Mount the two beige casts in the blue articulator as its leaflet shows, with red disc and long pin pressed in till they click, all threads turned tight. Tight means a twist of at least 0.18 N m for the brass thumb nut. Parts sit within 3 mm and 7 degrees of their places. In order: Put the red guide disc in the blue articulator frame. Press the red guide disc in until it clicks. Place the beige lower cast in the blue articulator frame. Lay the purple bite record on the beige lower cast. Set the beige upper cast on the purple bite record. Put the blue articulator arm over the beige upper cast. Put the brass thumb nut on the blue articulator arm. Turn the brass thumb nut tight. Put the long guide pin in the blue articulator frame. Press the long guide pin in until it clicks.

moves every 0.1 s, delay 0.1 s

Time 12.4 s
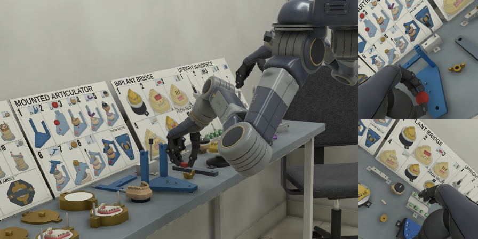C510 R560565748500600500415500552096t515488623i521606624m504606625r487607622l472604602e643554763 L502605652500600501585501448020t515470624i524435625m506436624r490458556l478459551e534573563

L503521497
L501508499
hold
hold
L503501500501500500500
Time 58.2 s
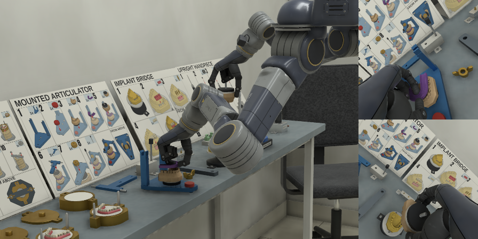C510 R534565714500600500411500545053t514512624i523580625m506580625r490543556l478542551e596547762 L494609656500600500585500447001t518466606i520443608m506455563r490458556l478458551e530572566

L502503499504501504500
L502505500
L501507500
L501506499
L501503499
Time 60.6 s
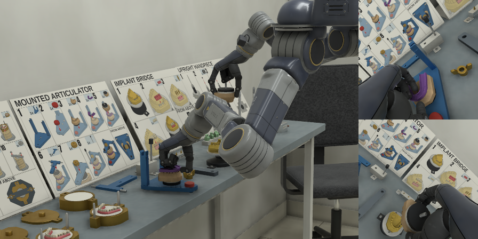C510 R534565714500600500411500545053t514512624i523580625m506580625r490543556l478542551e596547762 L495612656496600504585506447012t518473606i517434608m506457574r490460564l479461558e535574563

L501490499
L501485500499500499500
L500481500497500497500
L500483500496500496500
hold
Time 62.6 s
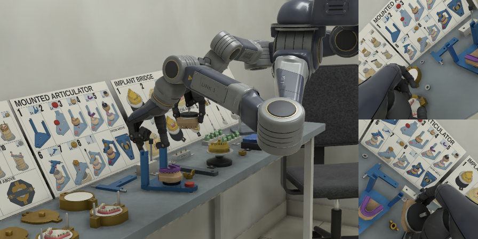C510 R503578675501600501413500550053t514512624i523580625m506580625r490543556l478542551e560538731 L478584610500600500582500442024t517481606i517426608m506457574r490460566l478461560e551555541

R477531470499502501500e490516464 L485494454e510495496
R484534478 L488496463500501500500e505496497
R492530489 L494497479
R498524498500501501500
R501513501
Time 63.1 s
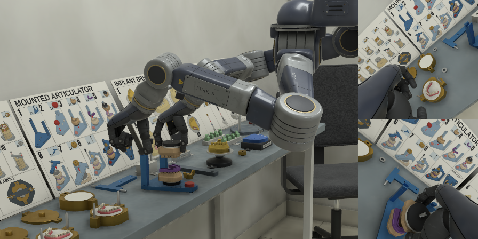C510 R491595660500600500414500552053t514512624i523580625m506580625r490543556l478542551e555545714 L470581588500600501580500440024t517481606i517426608m506457574r490460566l478461560e557553539

hold
hold
hold
Rt502520497m500491499
hold
L502499501
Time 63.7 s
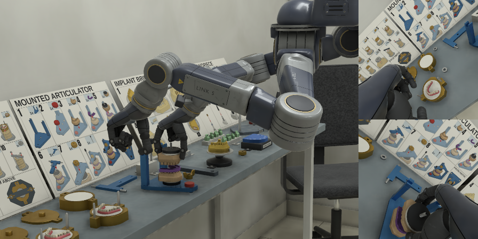C510 R491599660500600500415500552053t514512624i523580625m506580625r490543556l478542551e556547714 L470581588500600501580500440024t517481606i517426608m506457574r490460566l478461560e557553539

hold
Rt502519497i499491499
hold
Rt502518497m500492498
R501499500500499500500
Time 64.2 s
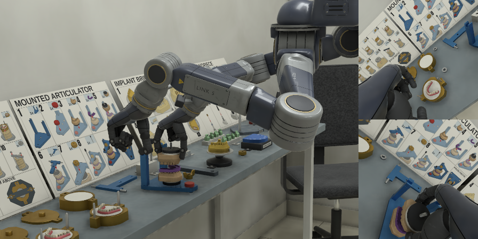C510 R491599660500600500415500552053t515513624i523580625m507580626r490543556l478542551e556547714 L471581589500600501580500440024t517481606i517426608m506457574r490460566l478461560e557553539

R501501500500496500500
R501502501500493500500
R501504501
R501507500t501519497m499491498
R501507500
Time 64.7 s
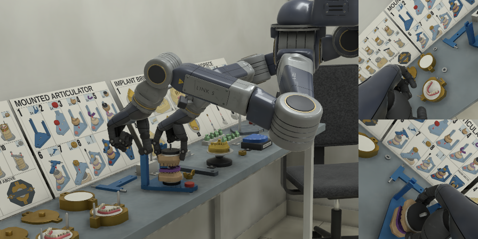C510 R491600660500600500411500546053t515512624i523580625m507580625r490543556l478542551e556548715 L471581589500600501580500440024t517481606i517426608m506457574r490460566l478461560e557553539

R501505500
hold
hold
R502501501t500515498i500493499m500494499 L500501505
Rt500505500i500497500m500498500 L499502510
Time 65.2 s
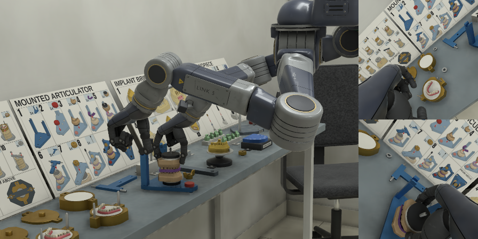C510 R491603660500600500411500546053t515512624i523580625m506580625r490543556l478542551e557549715 L471581589500600501580500440024t517481606i517426608m506457574r490460566l478461560e557553539

Rt500499500i500501500m500501500 L498503514
R501498501t500498500i500502500m500502500 L497503517
R501486500t500497500i500503500m500503500 L495504522
R502470502t500496500i500504500m500504500e496485503 L494506526
R508459508t500494500i500505500m500506500r500498504l500499501e498481512 L494507529
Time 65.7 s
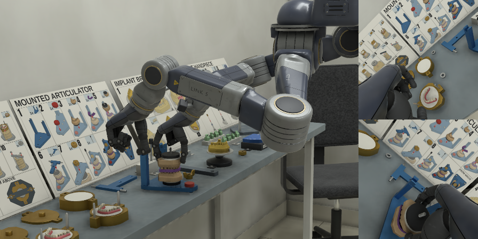C510 R491601660500600500411500546058t515510624i523583625m506583625r490543556l478542551e556548715 L468583597501600501580500440024t517481606i517426608m506457574r490460566l478461560e551554541

R515455517500499500500t500496500i500504500l501498505e501482520 L493508533499499501500
R522460526r500498507l500499504e507486530 L491510537
R527466534r500499505l500499503e512490535 L491512541
R530472538r500500504l500500502e517493538 L489513545
R532477539r500500502e521495539 L489514547500499500500
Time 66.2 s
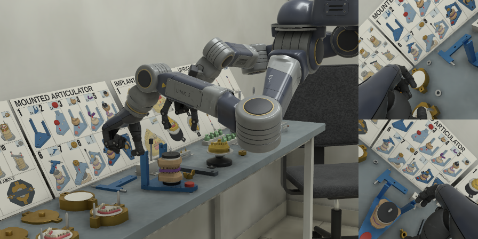C510 R500579671499600500411499546068t515505624i523588625m506588625r490540562l478540555e559540728 L463589616500600500581500441024t517481606i517426608m506457574r490460566l478461560e538555547

R533481541r500500502l501500502e525498538 L488516548
R534482542500499499500r500500502e529500537 L488517549501499501500
R534484542l500500502e533500537 L489518547
R534486541e535500533 L490519545
R531489537e535496529 L491519540500499501500
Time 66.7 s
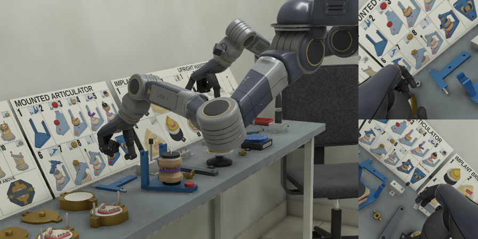C510 R517568693500600500411500545068t515505624i523588625m506588625r490540565l479540558e574539750 L456599643501600500582500442024t517481606i517426608m506457574r490460566l478461560e520558562

R525492530l501500501e533487526 L491519536
R515496517e521487516 L492519531
L494519525
L496520518
L497519511
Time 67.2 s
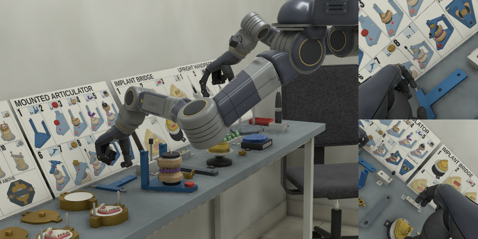C510 R528565706500600500411500545068t515505624i523588625m506588625r490541566l479540559e588535761 L451610662500600500582500443024t517481606i517426608m506457574r490460566l478461560e512561578

L499512505
hold
hold
L501499500500499500500
L501499500
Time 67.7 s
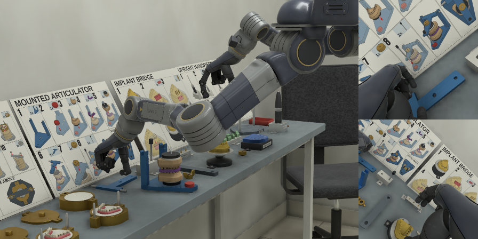C510 R527565706500600500411500545068t515505624i523588625m506588625r490541566l479540559e587535761 L450616665500600500582500443024t517481606i517426608m506457574r490460566l478461560e512563582

hold
hold
hold
L501499499
L501498499
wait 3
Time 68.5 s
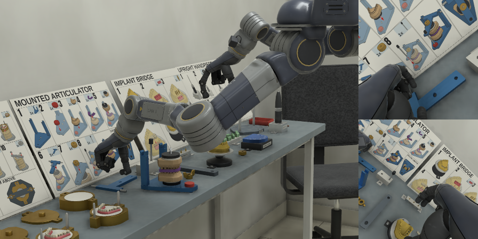C510 R527565706500600500411500545068t515505624i523588625m506588625r490541566l479540559e587535761 L450616665500600500583500444024t517481606i517426608m506457574r490460566l478461560e512563582

L501510500
L501521500e502506504
L501522500
R501499500 L500517499
L501509500
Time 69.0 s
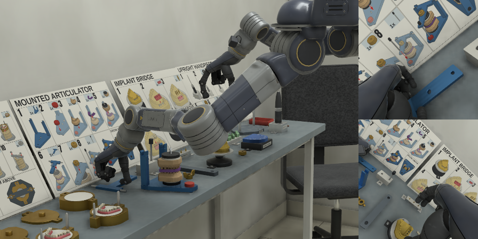C510 R527565706500600500411500545068t515505624i523588625m506588625r490541566l479540559e587535761 L450623665500600500582500443024t517481606i517426608m506457574r490460566l478461560e512566582

hold
L502499500
hold
Lt500496500i500504500
Lt501488500i502512500
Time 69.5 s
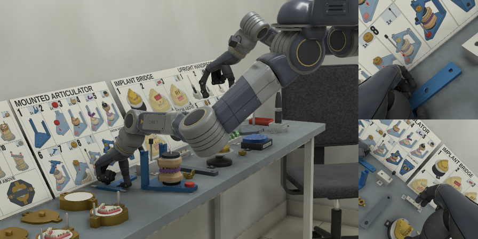C510 R527565706500600500411500545068t515505624i523588625m506588625r490541566l479540559e587535761 L450625665500600500582500443024t517481606i517426608m506457574r490460566l478461560e513567583

hold
Li501505500
Lt499503499i500502498
Lt500499498i501507496m500500498r500500498l501499498
L500500500t500494496i502512494m500500497r500500497
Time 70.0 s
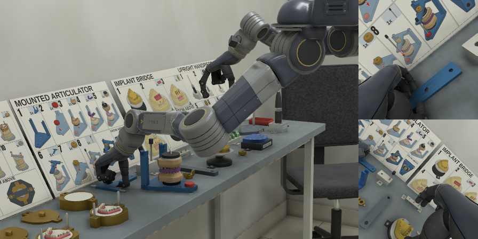C510 R527565706500600500411500545068t515505624i523588625m506588625r490541566l479540559e587535761 L450625665500600500583500443014t517475607i518434608m506457574r490460566l479461560e513567583

Lt501490496i502511495m500500497l501500497
L501497500500502500500t501487495i502513495m500500497r500500497l501500497
L502488500500506500500m500500497r500500497
L502477500500511501500m500500497l500500498
L503467500500519501500m500500497r500500497l500500498
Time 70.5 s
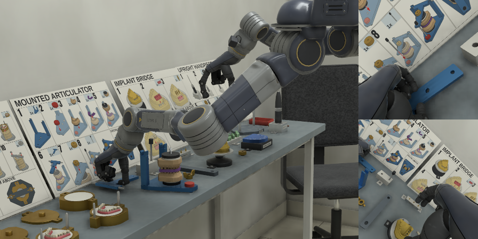C510 R527565706500600500411500545068t515505624i523588625m506588625r490541566l479540559e587535761 L450622665500600500579500438013t517474607i518436608m506457569r490460561l479461555e513566582

L506461500500526500500
L509460499500530500500m500500497r500499497l500499498e490476492
L513461499500531500500e491479495
L518464499500531499500m500500497l500499498e493484498
L522466500500531499500e494487501
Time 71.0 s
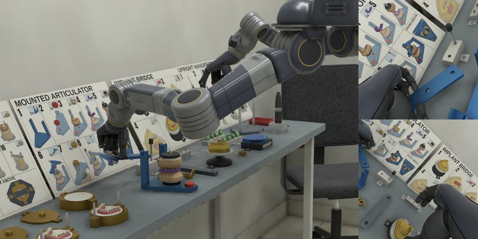C510 R527565706500600500411500545068t515505624i523588625m506588625r490541566l479540559e587535761 L454602664499600500538500407013t518474607i518435608m506457565r490459558l479460553e509555577

L527470500500530499500m500499498r499499499l500499499e495490502
L532475499500530499500e496492502
L536482498500531500500e496495503
L538488499500531500500m500499499r500499499l500499499e497497504
L540495499500531499500e497500506
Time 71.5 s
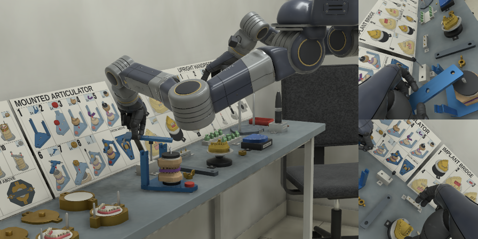C510 R527565706500600500411500545068t515505624i523588625m506588625r490541566l479540559e587535761 L471589664499600500480500402013t518474607i518435608m506456563r490458557l478459551e507550577

L539502499499530499500e497502508
L530511499499524499500e499506508
L520516499500517499500e500507507
L511511499500509499500
L504503500
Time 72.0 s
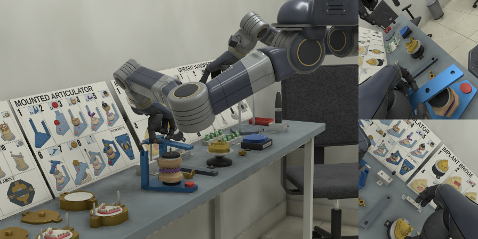C510 R527565706500600500411500545068t515505624i523588625m506588625r490541566l479540559e587535761 L486593663500600500440500420013t518474607i518435608m506455562r490458556l478458551e506552579

hold
hold
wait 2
L501500499493499499500
L501502499486498498500
L501503500488498500500
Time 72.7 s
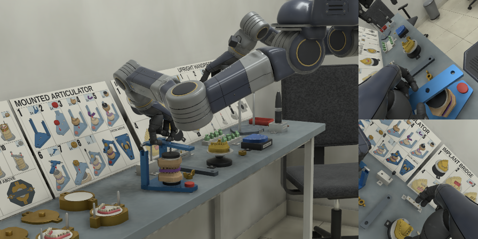C510 R527565706500600500411500545068t515505624i523588625m506588625r490541566l479540559e587535761 L486594663501600493440495420013t518474607i518435608m506455562r490458556l478458551e505551581

L501503501493499502500
L502503500496500502500
L502503500
L502502500501500500500
L502502501502500499500
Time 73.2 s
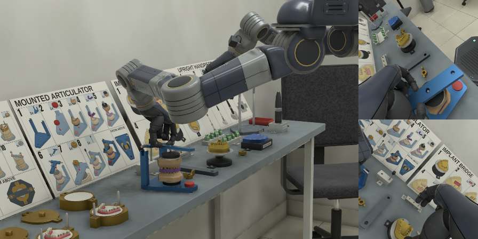C510 R527565706500600500411500545068t515505624i523588625m506588625r490541566l479540559e587535761 L486596663500599483442486420013t518474607i518435608m506455562r490458556l478458551e503548585

L501502501504500498500
L501503500505500497500
L501504499506500497500
L501505499505500497500
L501505499503500498500
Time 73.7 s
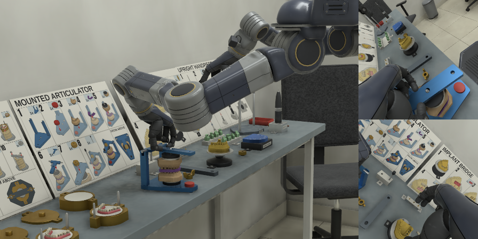C510 R527565706500600500411500545068t515505624i523588625m506588625r490541566l479540559e587535761 L486599663504600491441496419013t518474607i518435608m506455562r490458556l478458551e505552583

L501504499
hold
L501501500500500500500
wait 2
L501499500
hold
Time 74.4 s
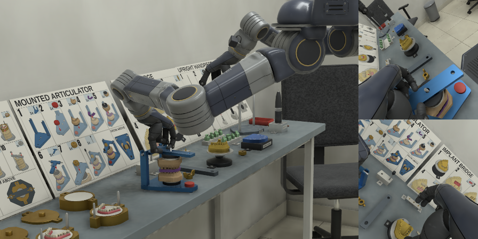C510 R527565706500600500411500545068t515505624i523588625m506588625r490541566l479540559e587535761 L486600663506600493441498419013t518474607i518435608m506455562r490458556l478458551e506554583

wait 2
Lt500493497i501508497
Lt500499500i500502500
Lt500501500i500499500
L501500500t500503500i500497500
Lt500504500i500496500
Lt499507500i499493499m500501502r500501502l500501501
Lt499505499i499493499m500501506r500503503
Lt499502499i499496499m500500507r500501506l501502505
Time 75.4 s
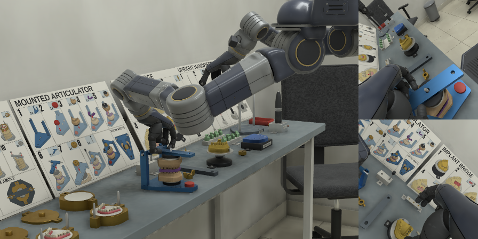C510 R527565706500600500411500545068t515505624i523588625m506588625r490541566l479540559e587535761 L486600663506600493441498419020t517478608i517431609m506455563r490458556l478458551e506554583

Lm500500506r500501504l501501503
Lm500500506r500500503l501501506
Lt500499500m500501505r500500502
Lr500500502l500501504
L501495500r500500502l500500502
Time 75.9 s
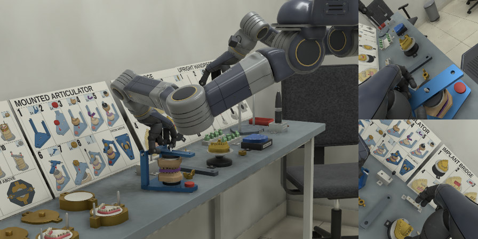C510 R527565706500600500411500545068t515505624i523588625m506588625r490541566l479540559e587535761 L486600663506600493441498419024t517480607i517427608m506456573r490460562l479460557e506554583

L502484500r500500502
L506476506501500501500r500500502
L517478519503500503500r500500502
L525485529504500504500e496498508
L525492530504500504500e496499510
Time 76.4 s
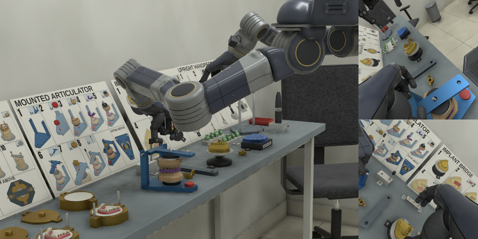C510 R527565706500600500411500545068t515505624i523588625m506588625r490541566l479540559e587535761 L489592667504600496441499419023t517480607i516427608m506457574r490460565l478461559e505552583

L520496523503500503500
L511498511
hold
hold
hold
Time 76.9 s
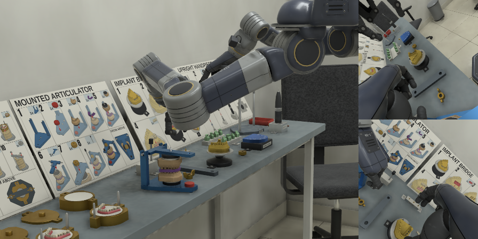C510 R527565706500600500411500545068t515505624i523588625m506588625r490541566l479540559e587535761 L497590677500600499441499419023t517480607i516427608m506457574r490460566l478460559e503552587

hold
hold
L501500500
hold
L501500500
L501500500
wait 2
Lt500501502i500498504m500500503
Lt501508511i501489513m499497518
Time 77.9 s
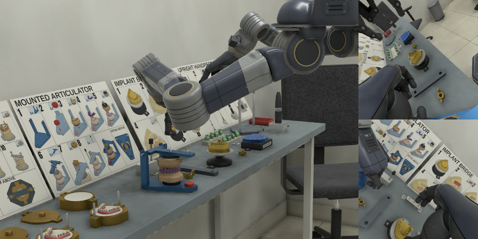C510 R527565706500600500411500545068t515505624i523588625m506588625r490541566l479540559e587535761 L497590677500600500441500419023t517480607i516426608m506457574r490460566l478460559e504552587

Lt501519517i503477517m498481539
Lt499528513i507473511m499448546
Lt499523506i505484504m501446533
Lt499514500i504494501m502460513
Lt499506499i502497499m501480500
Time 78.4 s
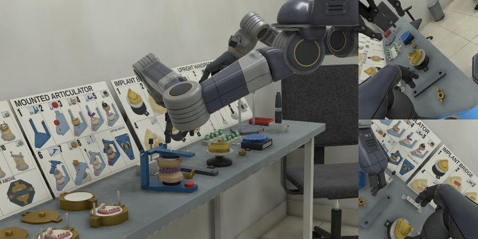C510 R527565706500600500411500545068t515505624i523588625m506588625r490541566l479540559e587535761 L497590677500600500441500419092t516509624i522397625m505407626r490460566l478460559e504552587

hold
Lm500495499
R502499501 L502499501t499498501i501500500m500502500
R510499511 L508497509500496500500t499490501i500508500m500511500
R520500524 L517496521500490500500t500489501i500509500m500512500
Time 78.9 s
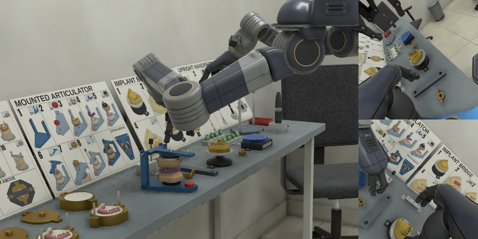C510 R528565707500600500411500545068t515505624i523588625m506588625r490541566l479540559e588535761 L497590677500600500442500419096t515511623i524400626m506396625r490460566l478460559e503552587

R530500536e551508520 L526498533500485500500t500487501m500512500e496500514
R537499545e566510520 L533503541500482500500i500507499m500512500e495499520
R540499548e574513513 L536506544500480501500i500509499m500512500
R539500548e577515504 L536508545501480501500t500497498i500510500m500512500
R538500548e577516495 L535510545501480500500t500493499i500512500m500512500
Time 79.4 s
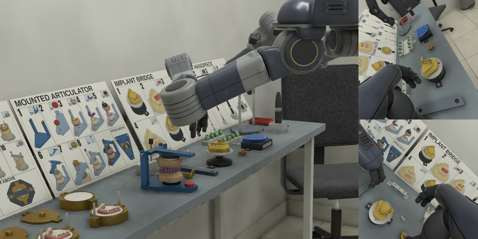C510 R546565729500600500411500545068t515505624i523588625m506588625r490541566l479540559e617540770 L513591698500600499470499405066t515496625i523415625m506416625r490460566l478460559e501552596

R539499547e574517486 L535511544501480500500t500490500i500511500m500505500
R539499547e566516478 L535512544501480500500t500489500i500505500m500505500
R539500548e557515473 L534513543501479500500t500494500m500501500
R539500548e548513472 L534514543501479501500t500496499i500503499m500505499r500500499
R538499547e539511473 L533515543500480501500t500499500i500502500m500501500r500499500
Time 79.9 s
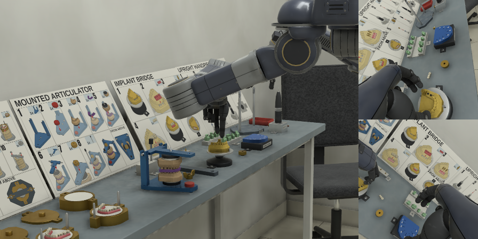C510 R567565756500600499411500545068t515505624i523588625m506588625r490541566l479540559e656549760 L532598722500600499509499400044t515484624i523425626m506425625r490460566l478460559e502553621

R538499547e530508475 L533517543500480500500t500499500i500501500
R538499546e523506479 L532519541501479500500t500491499i500503500m500504499r500500499l500500499
R534499542e516503485 L527521533501482501500t500498500i501500500m501500500r500501500l500501500
R529499536501500500500e507505491 L519521524501485501500t500496500i500502500m500502500
R518499521e501507495 L510515513501491501500t500501500i500498500m500497500r500500501
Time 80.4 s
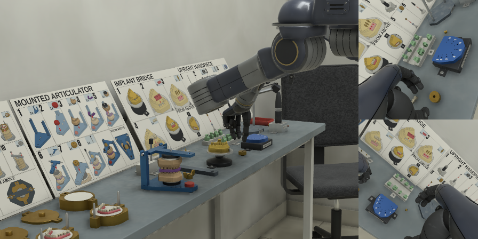C510 R587565782500600499411500545068t515505624i523588625m506588625r490541566l479540559e672553747 L549608744500600500543499410035t515479624i524428625m506429625r490460565l478461559e518556650

R507499506 Lm500498500e509505506
L499500498500499500500t500501500
L500499498
R500499498
hold
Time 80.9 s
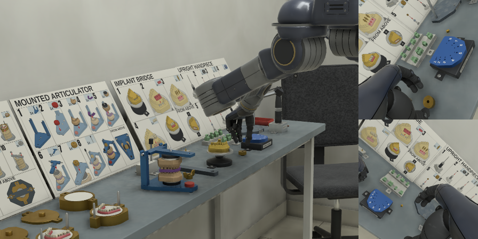C510 R590565785500600500411500545068t515505624i523588625m506588625r490541566l479540559e673555746 L550611746500600500548500412038t515480624i524426625m506427625r490460566l478461559e523558654

hold
hold
R498499497 L499499498
hold
R500499497
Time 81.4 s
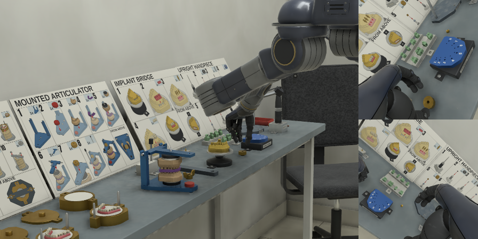C510 R590565785500600500411500545068t515505624i523588625m506588625r490541566l479540559e672555746 L550611746500600500548500412038t515480624i524426625m506427625r490460566l478461559e523558654

R501499498
hold
L501502498
L500510498500501500500
L499518497
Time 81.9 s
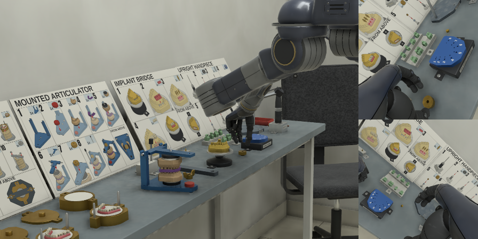C510 R590565785500600500411500545068t515505624i523588625m506588625r490541566l479540559e672555746 L550612746500600500548500412038t515480624i524426625m506427625r490460566l478461559e523558654

L499519497
L499515498
L500508499
hold
hold
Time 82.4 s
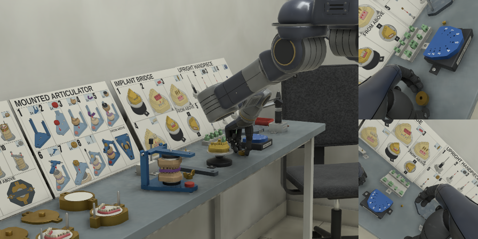C510 R590565785500600500411500545068t515505624i523588625m506588625r490541566l479540559e672555746 L550620746500600500547500412038t515480624i524426625m506427625r490460566l478461559e524562653

hold
Lt500491500i500509500m500509500
Lt500489500i500511500m500511500
Lt500498500i500503500m500502500
Lt500494499i499502499m500502499r500500499l501499499
Lt501486496i499505498m500505498r500500497l501499498
Lt502478493i499510497m499510496l501499497
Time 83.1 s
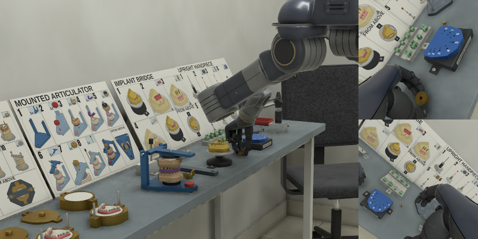C510 R590565785500600500411500545068t515505624i523588625m506588625r490541566l479540559e672555746 L550620746500600500547500412025t515473624i524433625m506433625r490460566l478461559e524562653

L500492498501499500500t502481494i499510497r500500497
L500480497501496500500i499511498m499509497r500500497l500500498
L494469489500491500500i498511497r500500497l500500498e492489501
L487462479500486500500r500500497l500500498e486488495
L479463468500483500500r500500497l500499498e483492487
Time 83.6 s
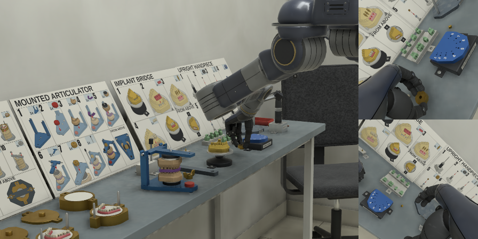C510 R590565785500600500411500545068t515505624i523588625m506588625r490541566l479540559e672555746 L549612744500600500553500415019t515469623i524434625m505435624r490460561l479460555e522560652

L473466459499481500500e482496481
L469471453499479500500r500499497l500499498e482498477
L468475451499479500500e483500474
L467478450499480500500e485501472
L467482449499480500500t501482494r500499499l500499498e486502470
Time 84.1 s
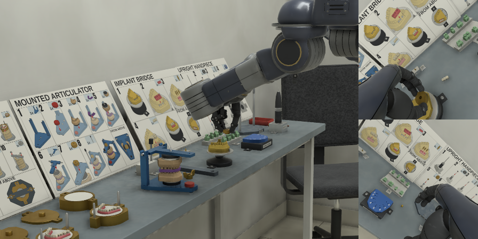C510 R590565785500600500411500545068t515505624i523588625m506588625r490541566l479540559e672555746 L534595722500600501580500440019t515470624i523435625m505436624r490459557l478459552e512558641

L466484448499479500500e488503468
L466486448499479500500e490503467
L466488448499479500500r499499499e491503465
L466490447499479500500e490497463
L465491447499479501500e484481458
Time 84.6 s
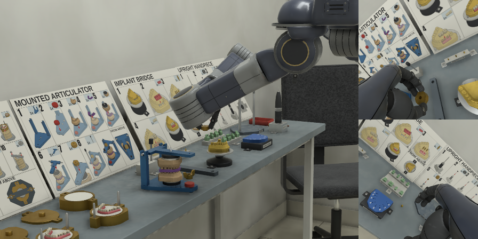C510 R590565785500600500411500545068t515505624i523588625m506588625r490541566l479540559e672555746 L515586695500600501597500475019t515470624i523435625m505436625r490458556l478458551e506560622

L465493447499480501500e481466454
L466496448499480500500e485462454
L468499451500481499500e492465455
L475504461500485500500e497471465
L484511474499489500500e499481478
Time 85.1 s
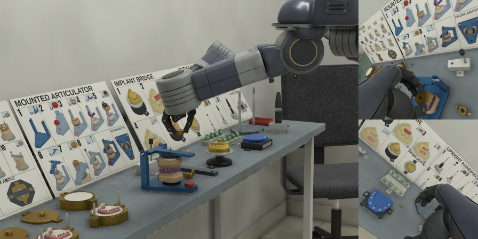C510 R590565785500600500411500545068t515505624i523588625m506588625r490541566l479540559e672555746 L496584667500600501599500513019t514470624i523435625m505436625r490458556l478458550e499544597

L492511486499494500500e500490490
Le500497497
hold
hold
L500500499
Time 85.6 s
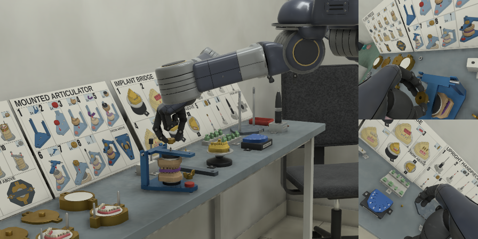C510 R590565785500600500411500545068t515505624i523588625m506588625r490541566l479540559e672555746 L492587660500600500597500523019t514470624i523435625m505436625r490458556l478458550e499539591

L500502498e499496499
L500504497e499493498
L500507498e499493499
L500510499e499495500
L501510499
